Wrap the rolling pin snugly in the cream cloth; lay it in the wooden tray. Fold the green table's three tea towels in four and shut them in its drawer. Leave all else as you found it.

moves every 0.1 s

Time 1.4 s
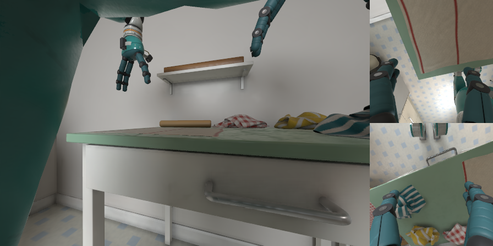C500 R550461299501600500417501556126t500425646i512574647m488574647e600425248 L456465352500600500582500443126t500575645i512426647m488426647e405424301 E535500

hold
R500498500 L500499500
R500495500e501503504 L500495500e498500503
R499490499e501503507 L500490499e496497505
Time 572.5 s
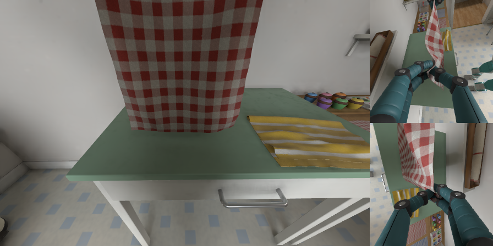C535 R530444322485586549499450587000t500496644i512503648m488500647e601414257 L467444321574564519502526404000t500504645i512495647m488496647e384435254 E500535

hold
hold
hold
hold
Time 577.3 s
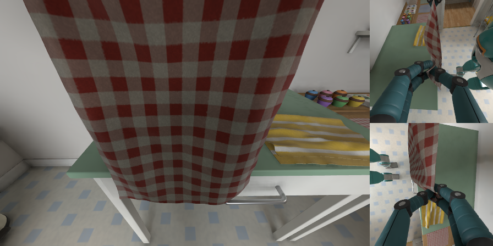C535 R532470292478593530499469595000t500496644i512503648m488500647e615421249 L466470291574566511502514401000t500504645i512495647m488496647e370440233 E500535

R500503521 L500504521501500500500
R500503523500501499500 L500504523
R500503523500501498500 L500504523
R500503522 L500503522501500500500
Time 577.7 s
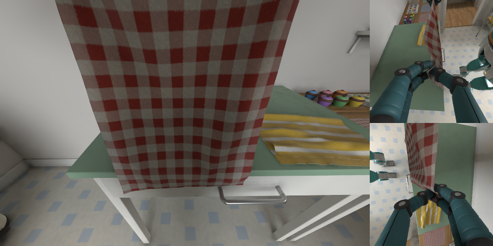C535 R532472303481593530499469595000t500496644i512503648m488500647e612422254 L466472302575566511501515401000t500504645i512495647m488496647e372442240 E500535

R500503522500501499500 L500503522
R500504522500501499500 L500503522501500501500
R500504523501501498500e491500509 L500504523
R500503523e490500509 L500504523501500500500
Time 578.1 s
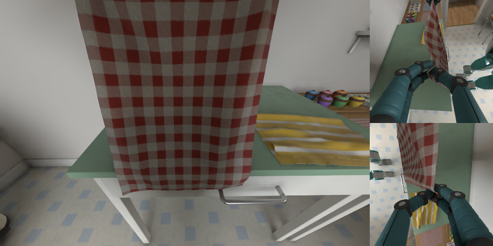C535 R532473313484594531499469595000t500496644i512503648m488500647e608423259 L466474312574566511501516401000t500504645i512495647m488496647e376444247 E500535

R500502523500500499500e490502510 L500504522
R501504522500500498500e490502510 L500504522501499500500
R500505522 L500504522
R500506520501501499500 L500507520501500500500
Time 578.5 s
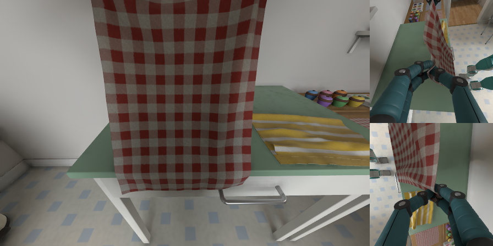C535 R531475322485594531498469595000t500496644i512503648m488500647e603424263 L465475321574566512501517401000t500504645i512495647m488496647e379446253 E500535

R500510519 L500510518
R500512518500501499500 L500512518501500500500e508504510
R500513517 L500512518
R500512518501500499500 L501512518501499501500
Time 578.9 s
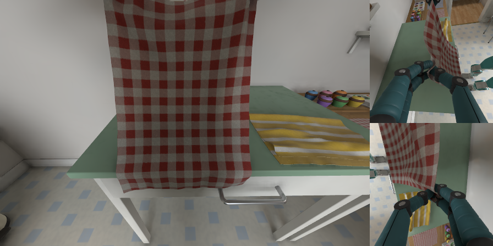C535 R531481330487594531499469595000t500496644i512503648m488500647e600427268 L465481330575565513501518402000t500504645i512495647m488496647e383449258 E500535

R500513518 L500514517501499501500
R500512518500500499500 L500512517
R500511518500501498500 L500511518501500500500
R500512517 L500512518
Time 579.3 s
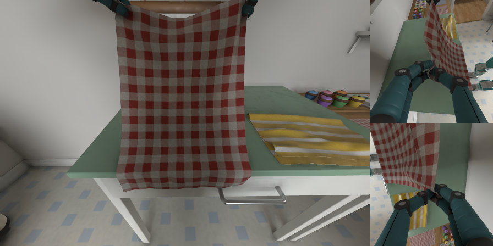C535 R531486338489595531499469595000t500496644i512503648m488500647e596431272 L465486338574566514501519402000t500504645i512495647m488496647e387452263 E500535

R500512517 L500512517501500500500
R500512518500500499500 L500512517
R500511517 L500511516501500500500
R500507510501501499500 L500507510
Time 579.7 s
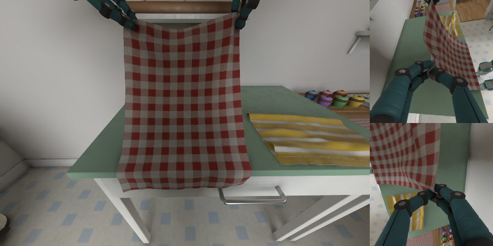C535 R531491346490595530499469595000t500496644i512503648m488500647e591435276 L465491345574565514501520402000t500504645i512495647m488496647e392457268 E500535

hold
L500500500
hold
hold
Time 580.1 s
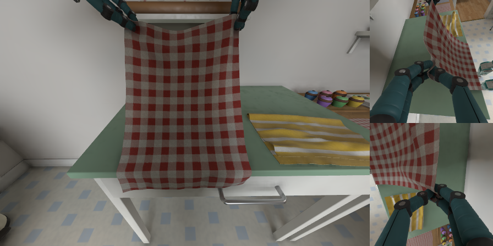C535 R531491346491595531499468595000t500496644i512503648m488500647e591435276 L465491345574565515501521402000t500504645i512495647m488496647e392457269 E500535

hold
hold
hold
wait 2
R500500501
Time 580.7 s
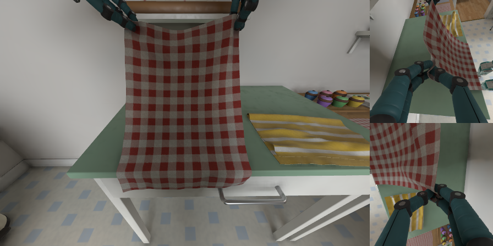C535 R531491346491595531499468595000t500496644i512503648m488500647e591435276 L465491345574565515501521402000t500504645i512495647m488496647e392457268 E500535

hold
R500500500
hold
hold
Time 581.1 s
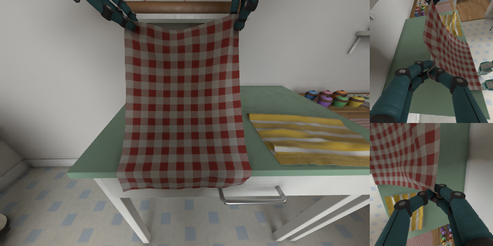C535 R531491346491595531499468595000t500496644i512503648m488500647e591435276 L465491345574565515501521402000t500504645i512495647m488496647e392457268 E500535

hold
hold
hold
hold
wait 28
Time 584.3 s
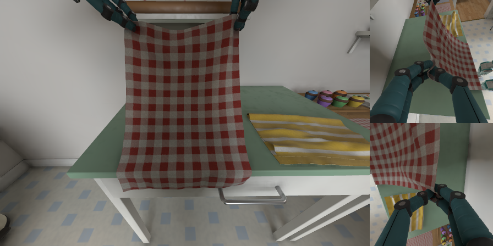C535 R531491346491595531499468595000t500496644i512503648m488500647e591435276 L465491345574565515501521402000t500504645i512495647m488496647e392457268 E500535

R501501506501500500500 L500501506504500501500
R501503512503500500500e496500502 L500502512507499502500
R500504514504500500500 L500503514507499502500
R500503514504500500500 L499503514508499502500
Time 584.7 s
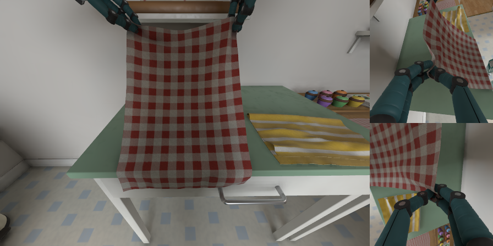C535 R531492351491593535499465593000t500496644i512503648m488500647e590435277 L465492350572566521501530405000t500504645i512495646m488496647e393457269 E500535

R501503514504500500500 L499503514508499502500e503498502
R501503514504500500500 L500503514507499502500
R501503514504500500500 L500502514508499502500
R500504515504500500500 L500504514508499503500
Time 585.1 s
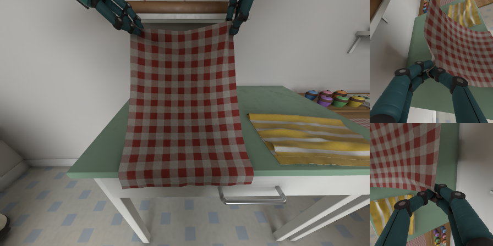C535 R532494357491591540499459591000t500496644i512503648m488500647e588437278 L465494356570565530502541409000t500504645i512495646m488496647e395458270 E500535

R500503515504500500500 L499503514508499503500
R501503514504500500500 L499503514508499502500
R501503514505500500500 L500503514508499502500
R500503513504500500500 L501503512507499502500
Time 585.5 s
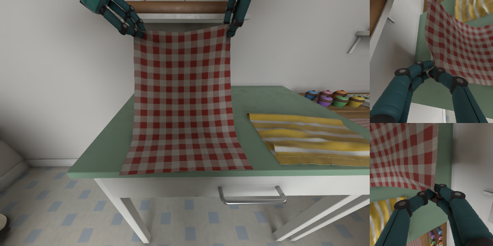C535 R532495364491588546499454589000t500496644i512503648m488500647e586440280 L464495363567563539501551414000t500503645i512495646m488496647e396459272 E500535

R501502508 L500502508
R500501502501500500500 L499501503502500500500
L500500500501500500500
hold
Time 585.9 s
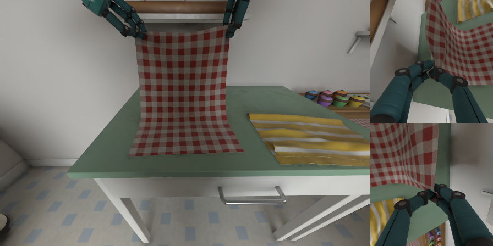C535 R532495365491588547499453588000t500496644i512503648m488500647e585441280 L464496364567563541501553415000t500503645i512495646m488496647e397460272 E500535

hold
hold
hold
hold
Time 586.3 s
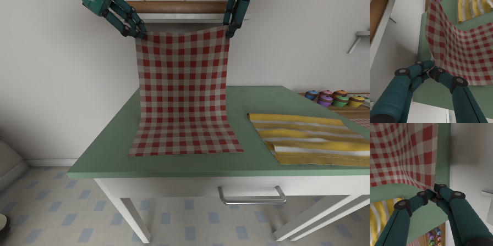C535 R532495365491588547499453588000t500496644i512503648m488500647e585441280 L464496364567563541501553415000t500503645i512495646m488496647e397460272 E500535

hold
hold
hold
hold
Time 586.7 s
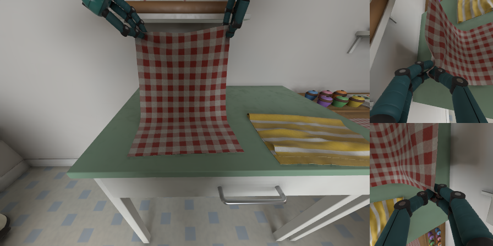C535 R532495365491588547499453588000t500496644i512503648m488500647e585441280 L464496364567563541501553415000t500503645i512495646m488496647e397460272 E500535

hold
hold
hold
hold
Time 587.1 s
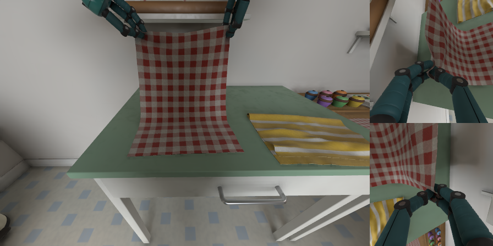C535 R532495365491588547499453588000t500496644i512503648m488500647e585441280 L464496364567563541501553415000t500504645i512495646m488496647e397460272 E500535

hold
hold
hold
hold
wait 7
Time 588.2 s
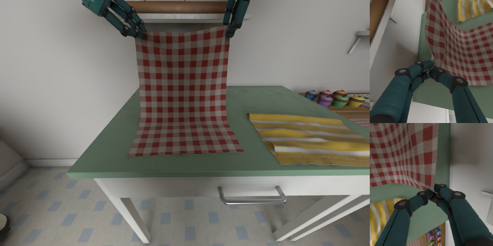C535 R532495365491588547499453588000t500496644i512503648m488500647e585441280 L464496364567563541501553415000t500504645i512495646m488496647e397460272 E500535

hold
hold
hold
hold
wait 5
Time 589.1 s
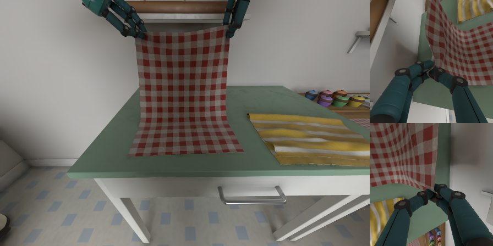C535 R532495365491588547499453588000t500496644i512503648m488500647e585441280 L464496364567563541501553415000t500504645i512495646m488496647e397460272 E500535

hold
hold
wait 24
R500510501499499498500 L500510497498498501500
R500521502499498497500 L499520494497497503500
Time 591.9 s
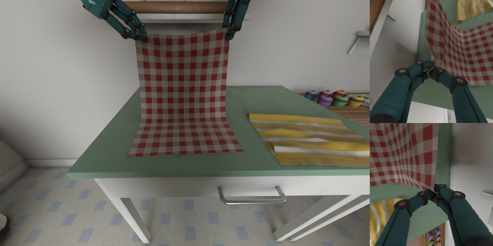C535 R532498365492588546497453588000t500496644i512503648m488500647e585441281 L464499363565564540502552414000t500504645i512495646m488496647e396460272 E500535

R500527503499498497500e494509505 L499525493496497503500
R500524502500498497500 L500522493497496503500
R500521495499499498500 L500520489497497503500e495496497
R500519489499500499500 L500517486498498503500
